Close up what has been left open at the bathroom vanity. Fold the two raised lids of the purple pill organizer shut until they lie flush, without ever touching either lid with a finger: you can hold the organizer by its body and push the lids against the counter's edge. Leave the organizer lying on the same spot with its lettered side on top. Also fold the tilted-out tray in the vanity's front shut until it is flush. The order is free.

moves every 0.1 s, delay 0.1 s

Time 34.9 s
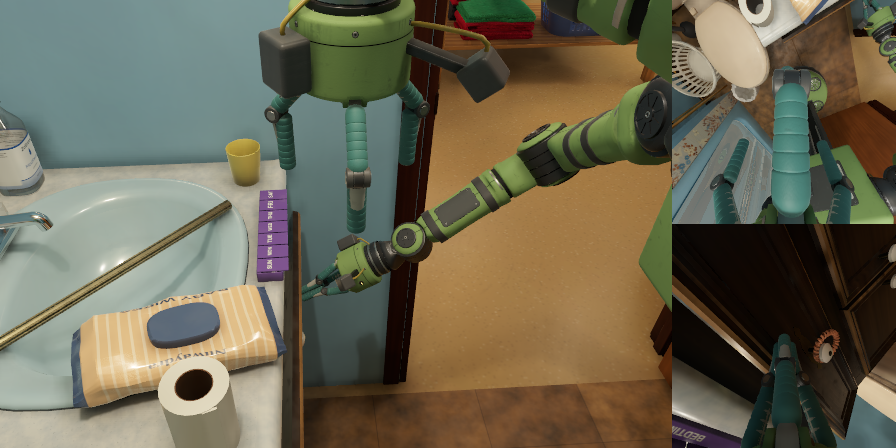C538 R481691444414550495550587503002e584620453 L502560345500600500494500600102e553521300

R475495499
R481497498
R489498498
hold
hold
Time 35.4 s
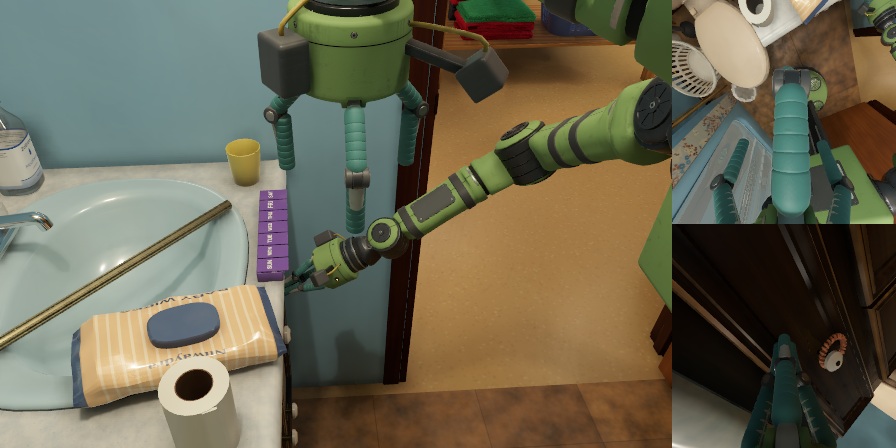C538 R473689444414550495550586503002e578619452 L503560345500600500494500600102e553521300

hold
hold
hold
hold
hold
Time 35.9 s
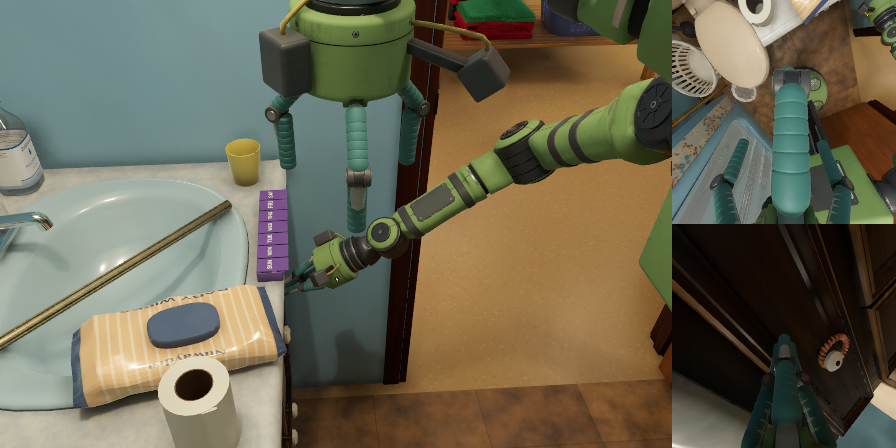C538 R473689444414550495550586503002e578619452 L502560345500600500494500600102e553521300

hold
hold
R509498499
R523496500500500501510
R539493502500500500508
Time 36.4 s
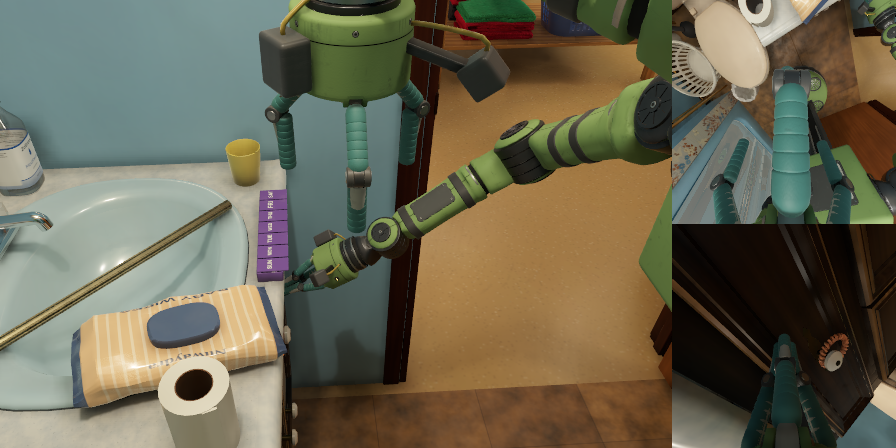C538 R474688444414550495550587503002e581618454 L502561345500600500494500600102e553521300

R545487503500500500540e535480523
R546480503500500500540
R543476502500500500540
R538473501500499500540
R533473501500499500540
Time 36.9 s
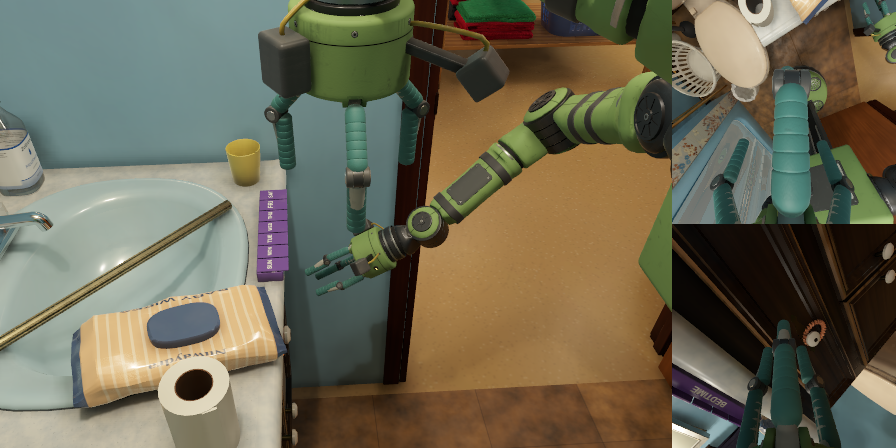C538 R494681445414550496550586503051e594604465 L502560345500600500494500600102e553521300

R527475501500500500540
R521478500500500501528
R512486500
hold
hold
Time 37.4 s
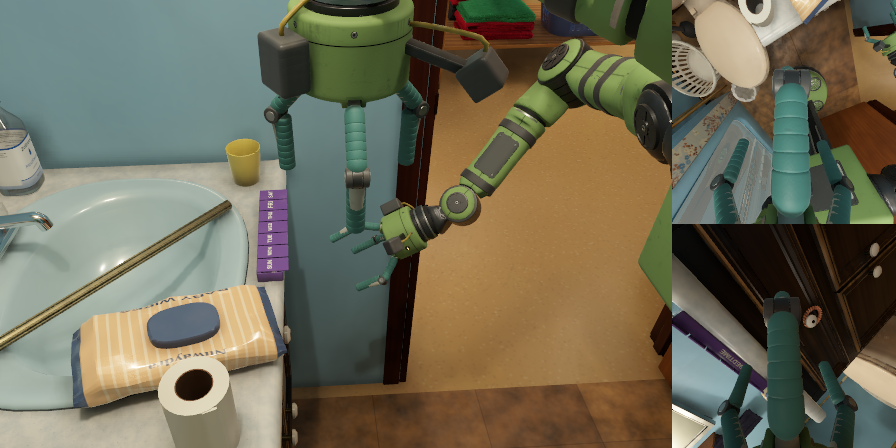C538 R504671445413550495550587503102e596592469 L502560345500600500494500600102e553521300

R500500500
hold
hold
hold
hold
hold
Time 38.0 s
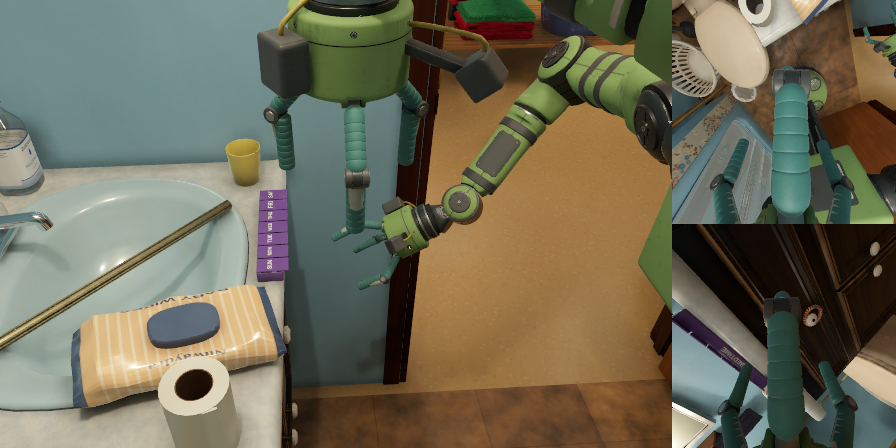C538 R504671445413550495550587503102e596591469 L502560345500600500494500600102e553521300

hold
hold
hold
hold
hold
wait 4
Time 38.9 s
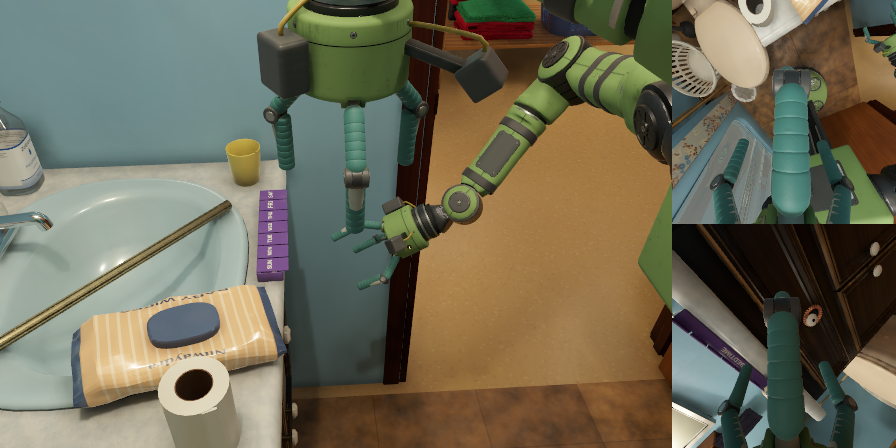C538 R504671445413550495550587503102e596591469 L502560345500600500494500600102e553521300

done
